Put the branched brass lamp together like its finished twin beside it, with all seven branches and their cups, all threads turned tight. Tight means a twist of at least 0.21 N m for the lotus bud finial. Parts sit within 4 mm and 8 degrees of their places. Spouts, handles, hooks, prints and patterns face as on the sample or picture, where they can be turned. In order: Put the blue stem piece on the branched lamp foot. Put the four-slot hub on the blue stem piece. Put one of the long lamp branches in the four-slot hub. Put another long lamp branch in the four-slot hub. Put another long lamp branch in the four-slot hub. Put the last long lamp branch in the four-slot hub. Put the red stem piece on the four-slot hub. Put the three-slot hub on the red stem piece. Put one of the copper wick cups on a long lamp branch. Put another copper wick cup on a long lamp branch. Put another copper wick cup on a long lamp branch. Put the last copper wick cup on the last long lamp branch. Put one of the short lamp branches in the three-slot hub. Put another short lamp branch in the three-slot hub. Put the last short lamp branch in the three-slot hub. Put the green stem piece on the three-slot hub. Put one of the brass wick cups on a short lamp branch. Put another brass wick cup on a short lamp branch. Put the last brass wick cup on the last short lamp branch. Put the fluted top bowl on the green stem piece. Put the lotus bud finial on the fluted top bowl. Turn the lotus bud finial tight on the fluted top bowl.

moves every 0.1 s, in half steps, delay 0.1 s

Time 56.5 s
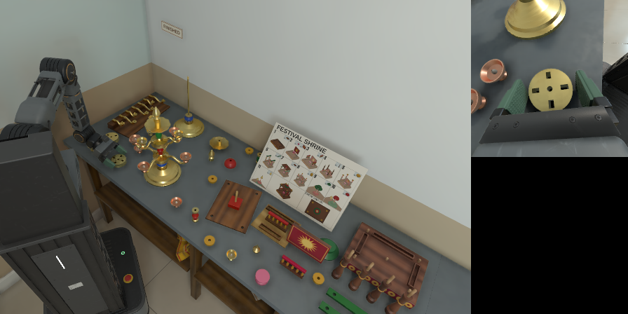C545 R387774510580554473468501405084e347663514

R500500500500500500460
hold
hold
R500502500500500500460
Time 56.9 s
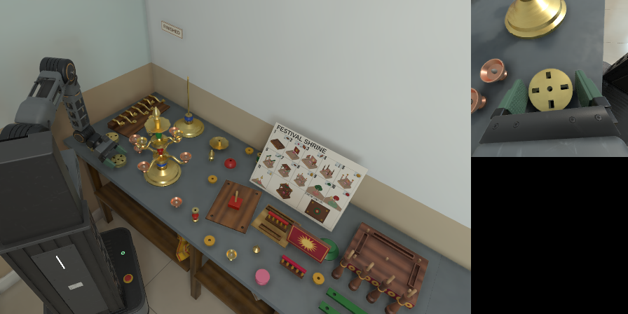C545 R387774510579555474468501405077e347663514

R500502500500500500460
R500502500500500500490
R500502500500500500490
R500502500500500500490
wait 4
R497482501500498500504
R495460502500494500500
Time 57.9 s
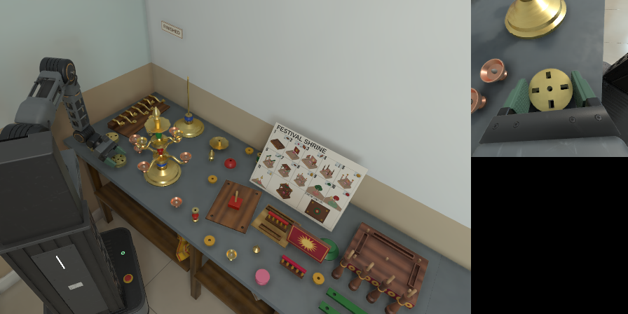C545 R387774510579555474468501405070e347663514

R483438506500484500500
R468426512500474500500
R455416519500468500500
R449410522500464500500
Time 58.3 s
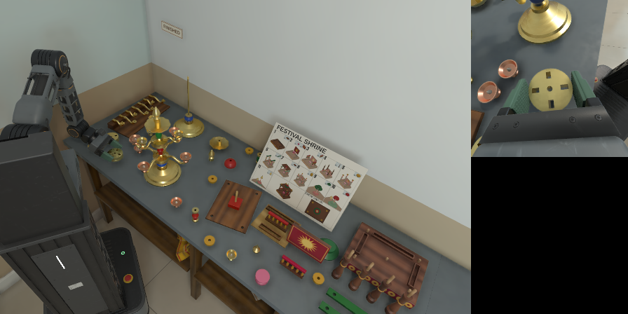C545 R383763511582555483479501402070e343651510

R446410523500462500500
R445412524500462500500
R444412526500462500500
R441412527500462500500
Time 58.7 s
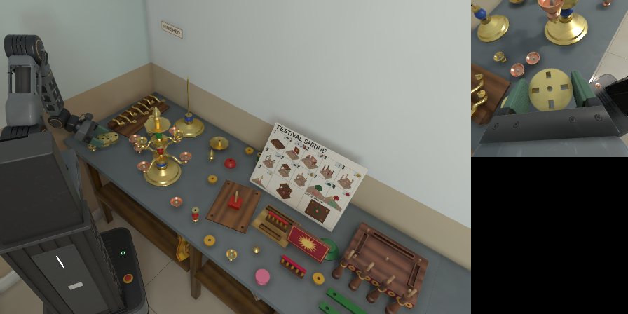C545 R373746515583556503503501400070e333633497

R440414529501462498500
R439416532501462498500
R436416533501462498500
R434416532500464500500
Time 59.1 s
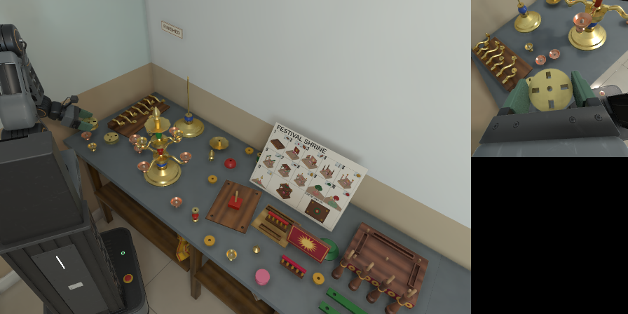C545 R358725522578555529534501406070e330619479

R434418532500464500500
R433418534500462500500
R438422534501464498500
R444428531503468499500
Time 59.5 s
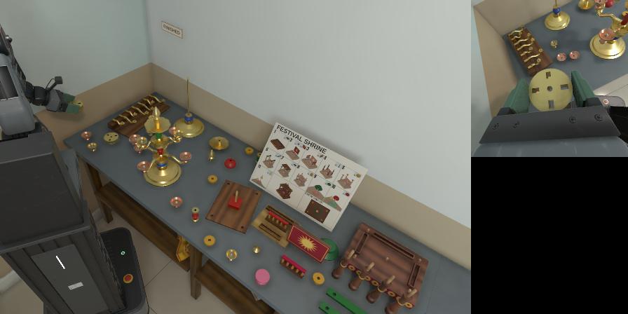C545 R344708528567555549559501419070e333610462

R458446522502474501500
R473462515500482500500
R489482508500492500500
R495494504
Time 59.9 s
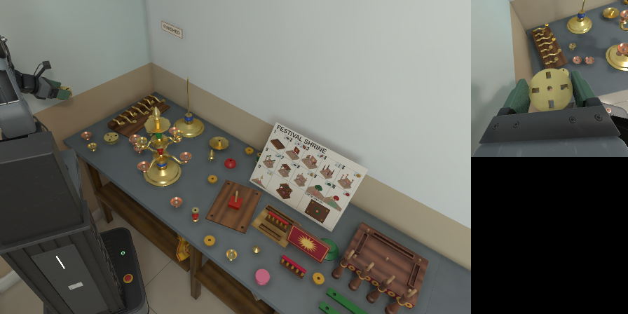C545 R335697533557555561572501431070e337607452

hold
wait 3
R501500498
hold
hold
